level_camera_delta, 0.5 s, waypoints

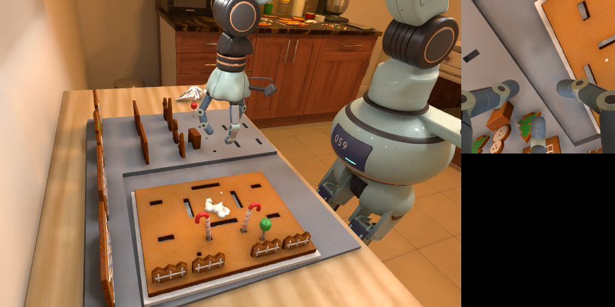R 17 325 587, 0 100 1, -63 0 -78, 47, tips 0 -32 146, 27 16 147, -28 16 147. Base. Camera 447, 5 55 83, 100 -10 0

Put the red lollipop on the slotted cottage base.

R437507673500499500499t500500500i500500500m500500500 B500500500
